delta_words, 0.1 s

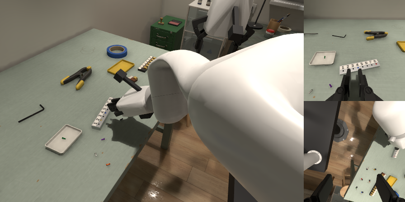R 203 254 520, -7 100 -6, -100 -6 5, 89. L -84 443 465, -76 54 36, 43 0 90, 16. Camera 1362, 5 67 74, 100 -7 0

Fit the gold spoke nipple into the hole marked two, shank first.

L right 18 up 14 away 3 tipnear 3 cw 1 tipright 7
